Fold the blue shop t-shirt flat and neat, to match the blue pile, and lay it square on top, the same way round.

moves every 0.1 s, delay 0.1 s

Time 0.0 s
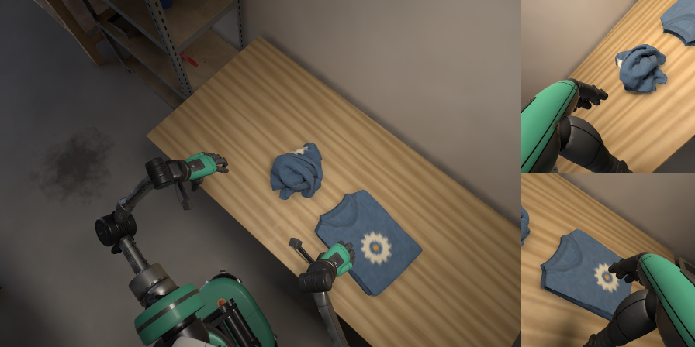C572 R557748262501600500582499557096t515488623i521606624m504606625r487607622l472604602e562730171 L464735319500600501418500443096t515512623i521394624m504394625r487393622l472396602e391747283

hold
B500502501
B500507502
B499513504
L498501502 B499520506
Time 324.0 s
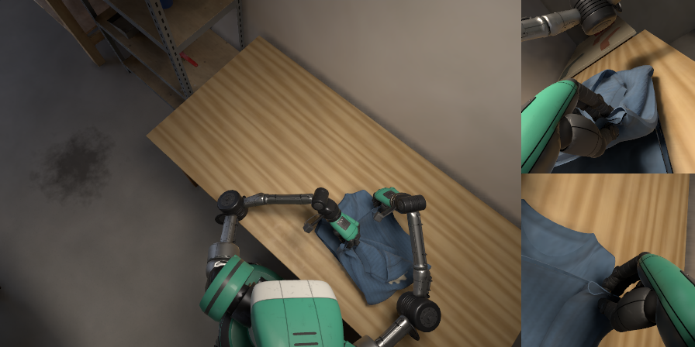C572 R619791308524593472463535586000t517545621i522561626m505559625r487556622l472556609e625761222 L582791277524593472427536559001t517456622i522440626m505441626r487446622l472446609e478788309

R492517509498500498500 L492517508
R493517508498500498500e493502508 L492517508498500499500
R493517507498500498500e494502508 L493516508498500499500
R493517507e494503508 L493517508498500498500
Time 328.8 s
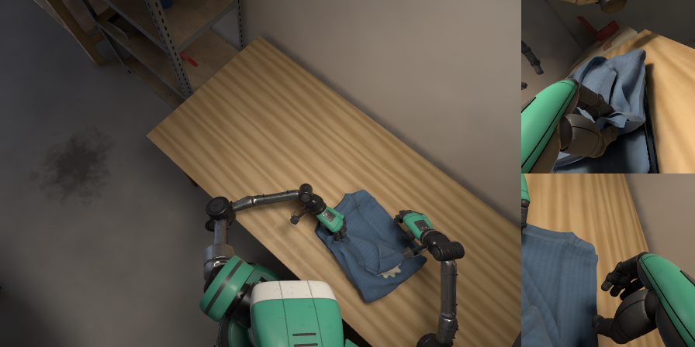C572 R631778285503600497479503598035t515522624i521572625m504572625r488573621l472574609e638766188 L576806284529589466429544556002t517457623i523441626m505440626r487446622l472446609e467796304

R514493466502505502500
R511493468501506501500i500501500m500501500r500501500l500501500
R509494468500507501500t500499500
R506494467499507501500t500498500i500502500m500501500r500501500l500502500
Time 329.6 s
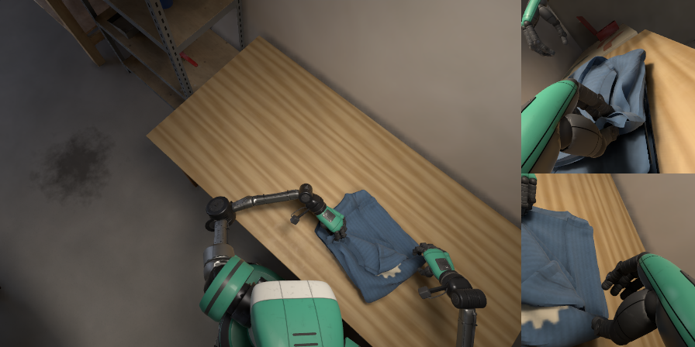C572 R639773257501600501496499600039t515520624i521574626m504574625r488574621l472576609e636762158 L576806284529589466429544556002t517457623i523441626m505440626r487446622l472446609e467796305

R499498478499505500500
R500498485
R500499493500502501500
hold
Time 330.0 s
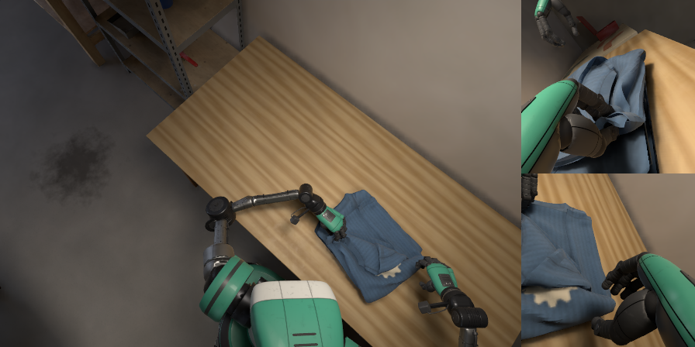C572 R638772247501600500503500600040t515520624i521574626m504574625r488574621l472576609e632759147 L576806284529590466429544556002t517457623i523441626m505440626r487446622l472446609e467796305

hold
R500500500
hold
hold
R498502501500498500500
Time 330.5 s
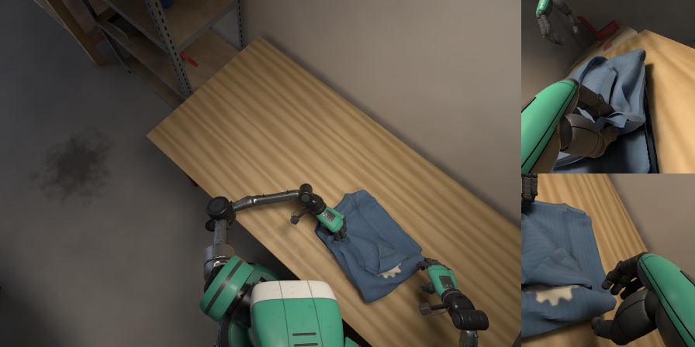C572 R638772247500600500504500600040t515520624i521574626m504575625r488574621l472576609e632759146 L576806284529590466429544556002t517457623i523441626m505440626r487446622l472446609e467796305

R495504501500495500500t500499500r500501500l500501500
R490506502499492500500
R487507502499490500500t500498500i500501500m500501500r500502500l500502500
R484510503500488500500
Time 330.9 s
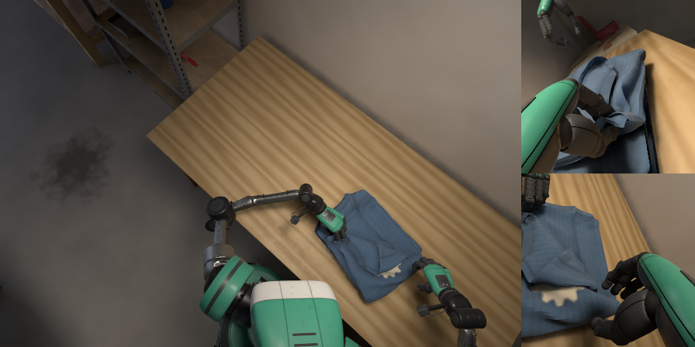C572 R635773247500600500496500600040t514519624i521574626m504575625r487575621l472577609e632759147 L576806284529590466429544556002t517457623i523441626m505440626r487446622l472446609e467796305

R482511503500486500500i500502500m500502500
R480512503500485500500m500501500
R480512503500485501500t501499500m500501500r500501500l500501500
R481512503500485501500
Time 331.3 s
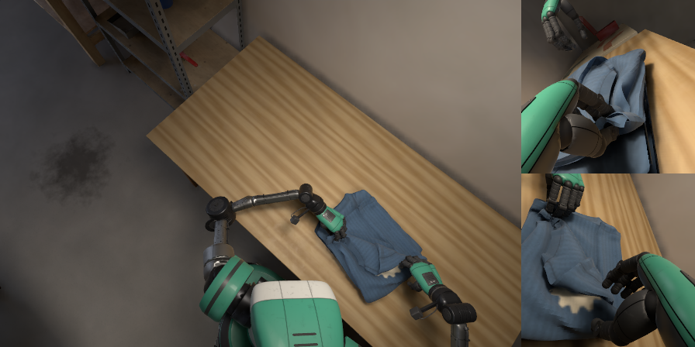C572 R628778248501600500477500597043t514518624i521576626m504576625r487576621l472578609e632759147 L576806284529590466429544556002t517457623i523441626m505440626r487446622l472446609e467796305

R481511503500485500500t500498500i500501500m500501500r500502500l500502500
R481511503500485500500m500501500
R481511503500486500500i500501500m500501500
R483510502500487501500t500499500m500501500
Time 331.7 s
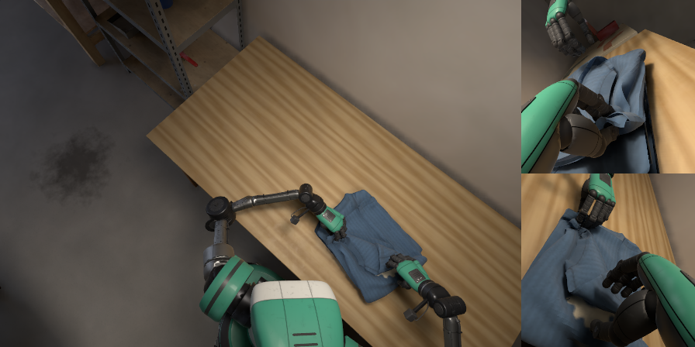C572 R620783249501600500456500590046t515516624i521577626m504577625r487578621l472580610e633761149 L576806284529590466429544556002t517457623i523441626m505440626r487446622l472446609e467796305

R485509502500489501500i500501500
R489507502500491500500
R492505501500494500500
R496502501500497500500
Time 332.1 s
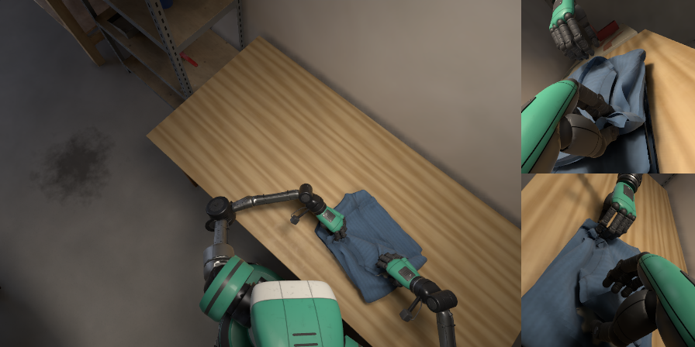C572 R614786250501600500444500583047t515516624i521578626m504578626r487578621l472580609e634763152 L576806284529590466429544556002t517457623i523441626m505440626r487446622l472446609e467796305

hold
R500500500
hold
hold
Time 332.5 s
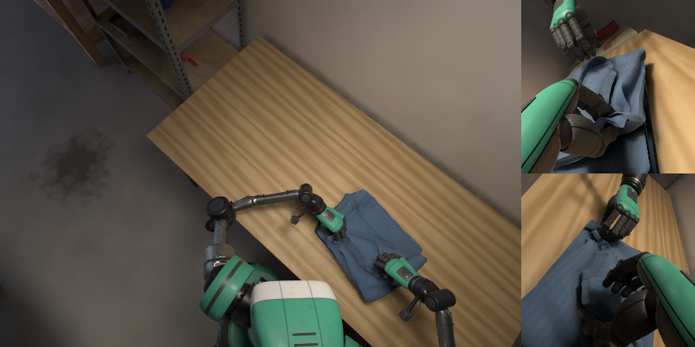C572 R614787250500600500442500582047t515516624i521578626m504578626r487578621l472580609e635763153 L576806284529590466429544556002t517457623i523441626m505440626r487446622l472446609e467796305

R500502501
R500504501
R500506500
R500508500
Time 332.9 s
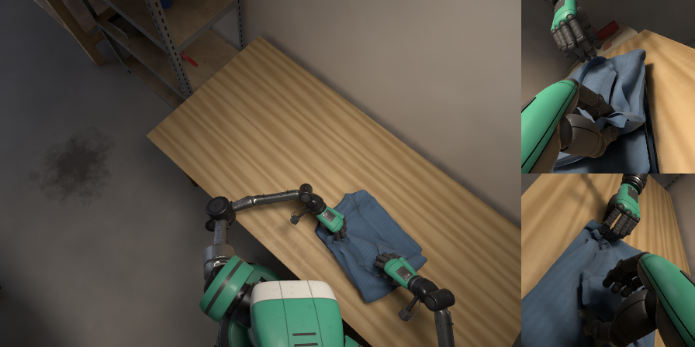C572 R614788250500600500442500582047t515516624i521578626m504578626r487578621l472580609e635763153 L576806284529590466429544556002t517457623i523441626m505440626r487446622l472446609e467796305

R500510500
R499511500
R499512501
R499512501
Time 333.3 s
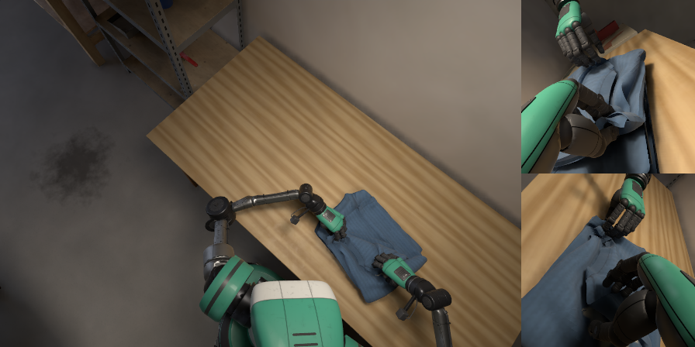C572 R613792250500600500442500582047t515516624i521578626m504578626r487578621l472580609e634763151 L576806284529590466429544556002t517457623i523441626m505440626r487446622l472446609e467796305

R500511501
R500509500500500501500
R499507500
R499505500
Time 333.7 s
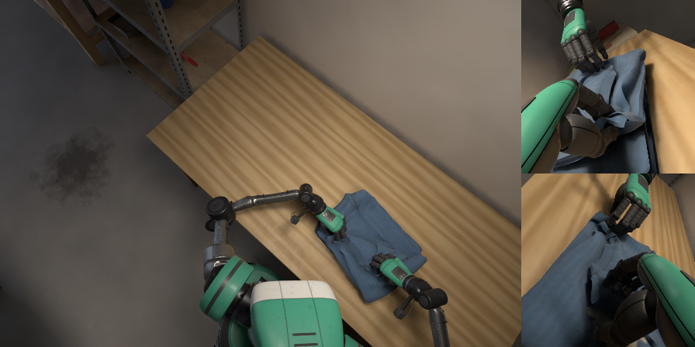C572 R613796250500600500442500582047t515516624i521578626m504578626r487578621l472580609e634763151 L576806284529590466429544556002t517457623i523441626m505440626r487446622l472446609e467796305

hold
hold
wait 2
Rt500503500i500498500m500499500r500495500l500496500
R501500500t501509499i500495499m500497499r500494500l500494500
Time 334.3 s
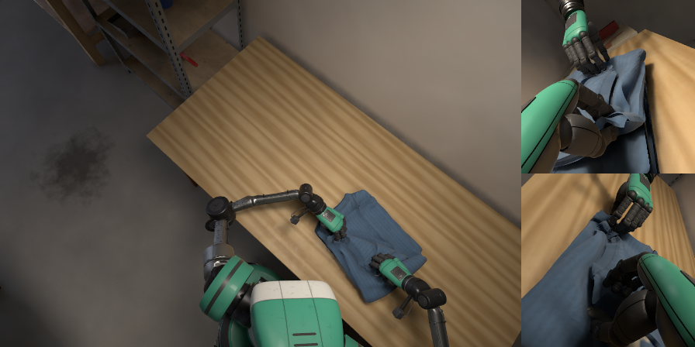C572 R613797250500600500442500582047t515516624i521578626m504578626r487578621l472580609e634764150 L576806284529590466429544556002t517457623i523441626m505440626r487446622l472446609e467796305

Rt500504500i500496500m500496500r500497500l500497500
Rt501511498i500494499m500496499r500496500l500496500
Rt500499500i500499500m500499500r500501500l500501500
Rm500499500r500501500
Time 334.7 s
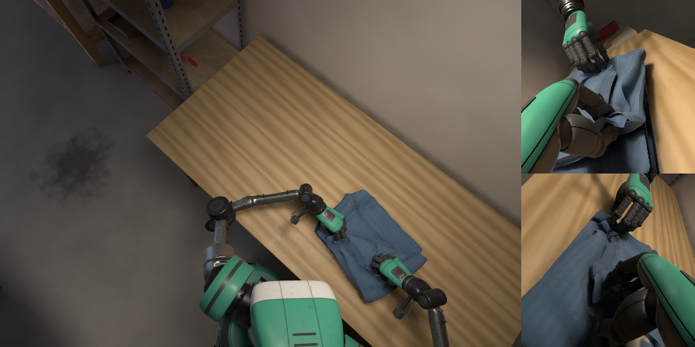C572 R613797250500600500442500582033t516525623i521572625m504574625r487573621l472574610e634764150 L576806284529590466429544556002t517457623i523441626m505440626r487446622l472446609e467796305

Rt499497501m500501501r500498500l500498500
Rt500506500i500497500m500499500r500495500l500495500
Rt500501500i500499500m500498500r500499500l500499500
Rt500505499i500497500m500497499r500497500l500497500
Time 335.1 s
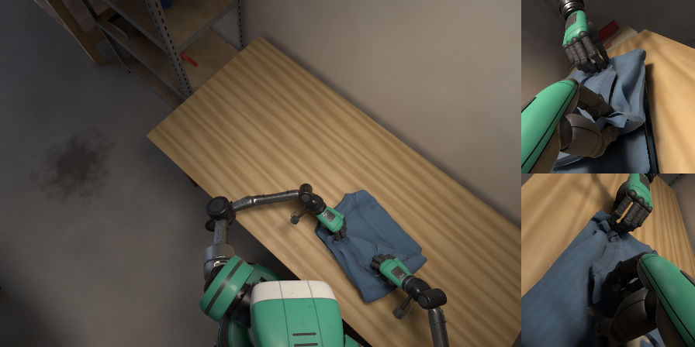C572 R613797250500600500442500582033t515525624i521571625m504574625r487570621l472572610e634764150 L576806284529590466429544556002t517457623i523441626m505440626r487446622l472446609e467796305

Rt501513497i499493499m500495499r500496500l500497500
R501500500t500500501i500498500m500497500r500498500l500499500
Rt500506499i500497500m500498500r500497500l501497500
Rt499493502i500502501m500499501r500502500l501501500
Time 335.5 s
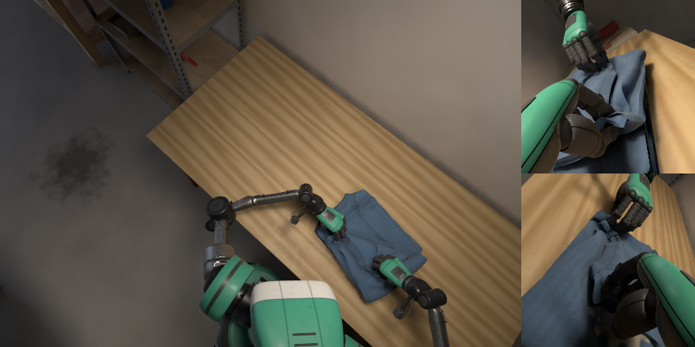C572 R613797250500600500442500582023t516530623i521567625m504569625r487568621l472570610e634764150 L576806284529590466429544556002t517457623i523441626m505440626r487446622l472446609e467796305

Rt500497501i500500501m500498501r500499500l500499500
Rt500499500m500500501r500496500l500496500
R500499499t501509498i500495499m500498499r500495500
Rt500501500i500498500m500498500r500497500
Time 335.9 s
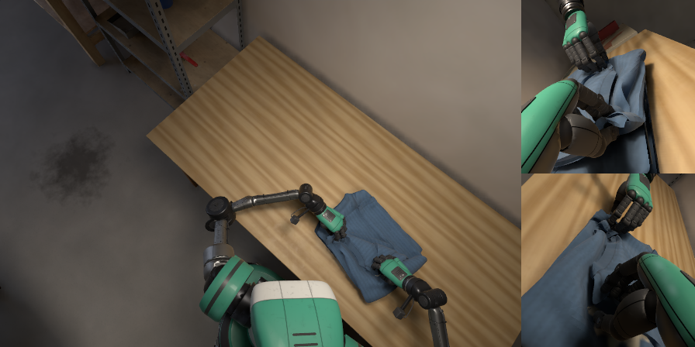C572 R614797250500600500442500582024t515529624i521567626m504568626r487566621l472568610e634763150 L576806284529590466429544556002t517457623i523441626m505440626r487446622l472446609e467796305

Rt500508498i500494498m500496499r500497500l500497500
Rt499497501i500499500m500498500r500501500l500501500
Rt500502500i500498500r500498500l500498500
R501500500t501513496i500493498m500496499r500497500l500497500
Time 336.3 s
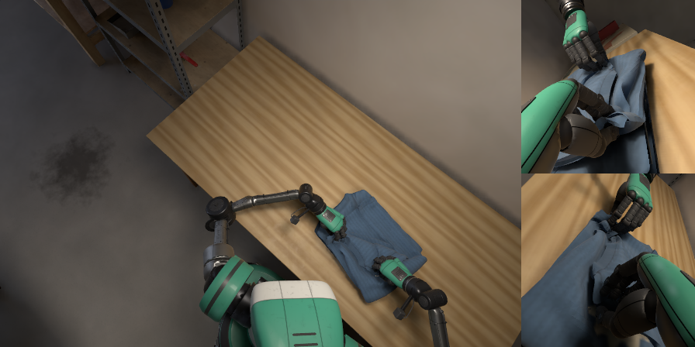C572 R613797250500600500442500582016t515533623i521563625m504565625r487564621l472565610e633763150 L576806284529590466429544556002t517457623i523441626m505440626r487446622l472446609e467796305

Rt500499501i500498500m500496500r500498500l500499500
Rt501509498i500496499m500497499r500497500l500497500
Rt502518492i499490497m500494498r500497500
Rt504531484i499483493m500491496r500496500l500496500
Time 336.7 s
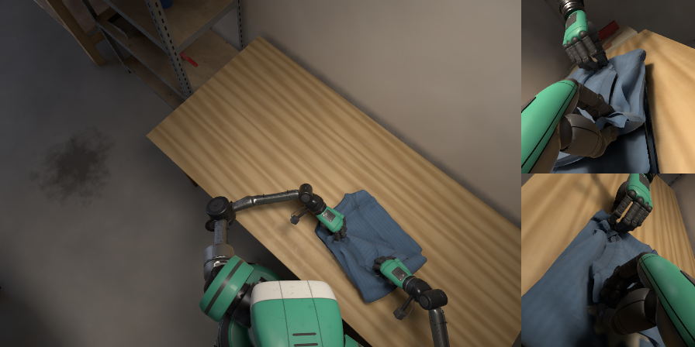C572 R614797250500600500442500582005t516540622i521558624m504561624r487560622l472562610e633763150 L576806284529590466429544556002t517457623i523441626m505440626r487446622l472446609e467796305

Rt504529483i499483493m501490496
R500500500500500499500t505531481i499481491m501490496r500498500
Rt505531481i499479491r500498500l500498500
R501500500t505531480i502478490m500491496
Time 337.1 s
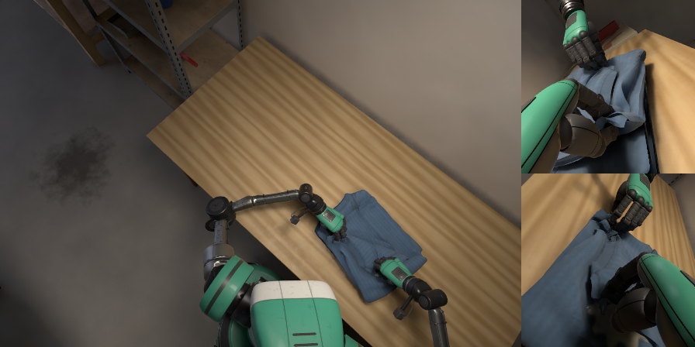C572 R614797250500600500442500582000t515545621i516559624m504557623r487557621l472559610e633763150 L576806284529590466429544556002t517457623i523441626m505440626r487446622l472446609e467796305

Rt505532480i501477490r500498500l500498500
Rm501491497r500498500l500498500
Ri498476490m501491497
Rt506530480i498476489
Rt505531480i498476489m500490496r500498500l500498500
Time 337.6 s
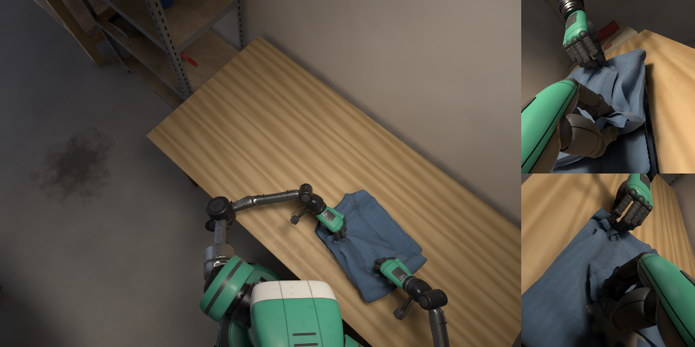C572 R614797250501600500442500582000t516547620i522558625m504556623r487554622l472556610e633763150 L576806284529590466429544556002t517457623i523441626m505440626r487446622l472446609e467796305

R500499500t505532479i497475489m501490496
R500497500
R500494501i498475488m501490496r500499500
R500490503500501500500t506534478i497475488m501489495r500498500l500499499
R500487504
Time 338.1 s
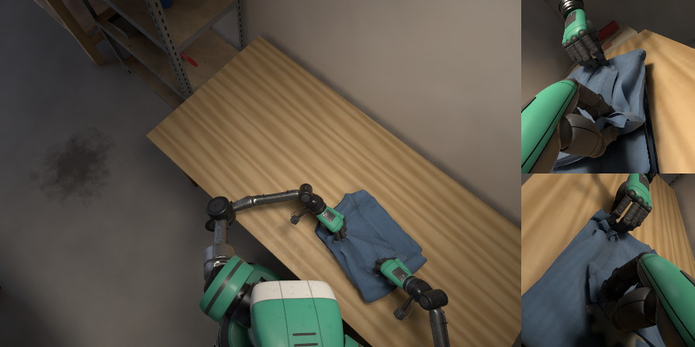C572 R614796250500600500442501582000t516547621i523557625m504555624r487553622l472554610e634763150 L576806284529590466429544556002t517457623i523441626m505440626r487446622l472446609e467796305

R500485505500502501500l500499500
R500484507e504498509
R500483508501502500500
R500484508501503500500
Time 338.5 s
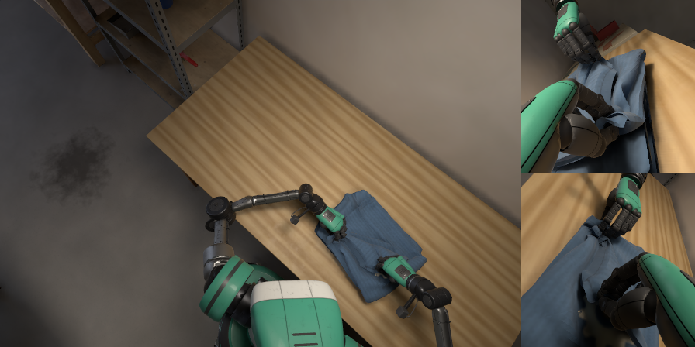C572 R614790252499600500444500583000t516547621i523557626m505555624r487551622l472553609e635763153 L576806284529590466429544556002t517457623i523441626m505440626r487446622l472446609e467796305

R501484509500503500500
R501484510500503500500
R501485512500503500500
R501486513500503500500
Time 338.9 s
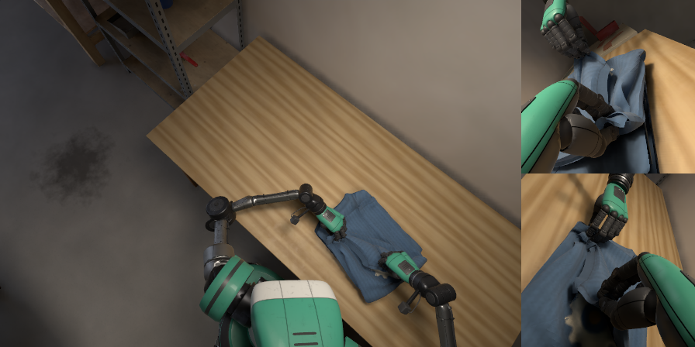C572 R614783256500600500447499585000t516547621i523557626m505555624r487551622l472553609e636763158 L576806284529590466429544556002t517457623i523441626m505440626r487446622l472446609e467796305

R502485514500503500500
R502486514500503499500
R502487515500503499500
R502488515500504500500
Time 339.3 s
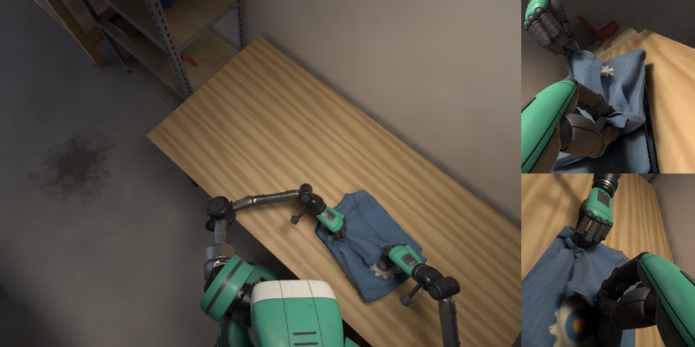C572 R615778261500600500451500587000t516547621i523557626m505555624r487551622l472553609e638763165 L576806284529590466429544556002t517457623i523441626m505440626r487446622l472446609e467796305

R502489515500504500500
R502490515500504500500
R501491515501504500500
R501491516501504500500
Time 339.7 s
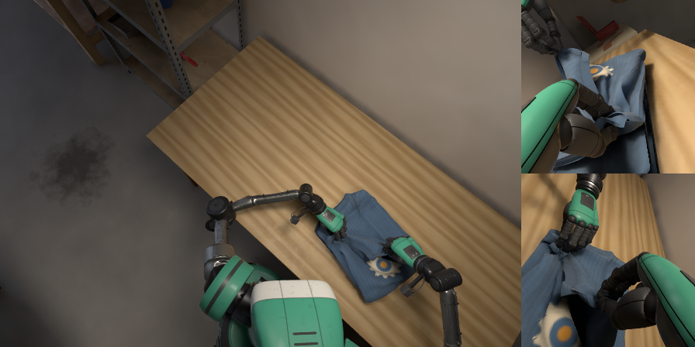C572 R615773267500600500456500590000t516547621i523557626m505555624r487551622l472553609e639763173 L576806284529590466429544556002t517457623i523441626m505440626r487446622l472446609e467796305

R501492517500504500500
R501492517500504499500
R501494518500505499500
R501494518500505500500i496474487
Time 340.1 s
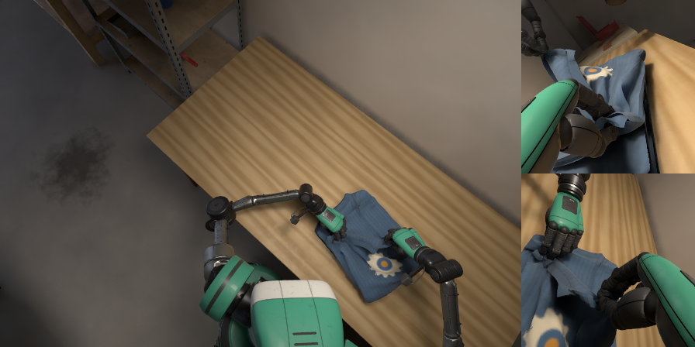C572 R616770274500600500461500592000t516547621i523557626m505555624r487551622l472553609e639762180 L576806284529590466429544556002t517457623i523441626m505440626r487446622l472446609e467796305

R501495517500504500500
R501496515501504500500
R501497511
R500497507501502500500
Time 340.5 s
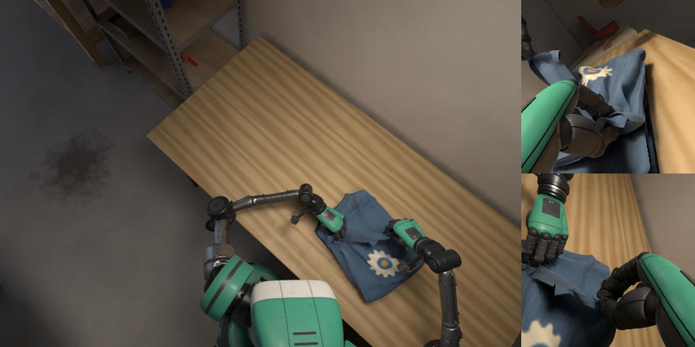C572 R616768281500600500467500594000t517547621i523557626m505555624r487551622l472553609e639761187 L576806284529590466429544556002t517457623i523441626m505440626r487446622l472446609e467796305

R500498504
hold
hold
hold
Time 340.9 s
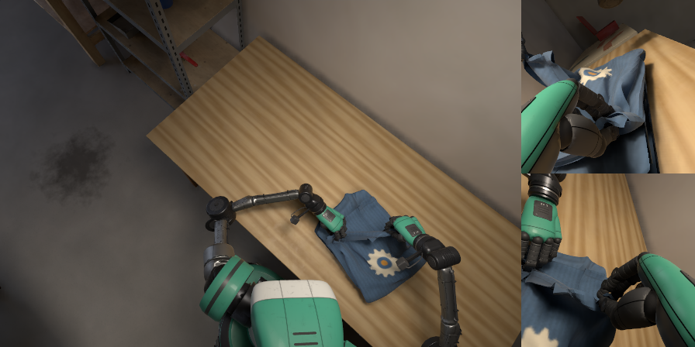C572 R616767283500600501468499595000t517547621i523557626m505556624r487551622l472553609e639761189 L576806284529590466429544556002t517457623i523441626m505440626r487446622l472446609e467796305

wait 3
R500501503499500500500
R500502506499501500500
R500503510498502499500
R500503513498502499500
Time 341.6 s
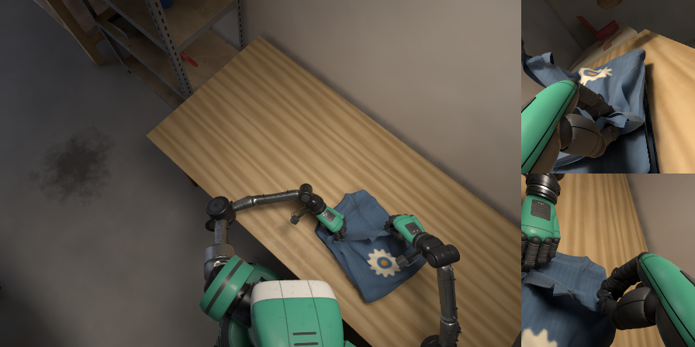C572 R616768284500600500469500595000t517547621i523557626m505555624r487551622l472553609e639761190 L576806284529590466429544556002t517457623i523441626m505440626r487446622l472446609e467796305

R500504515498503499500
R500506517498503499500
R500507518498503499500
R500507518498503499500
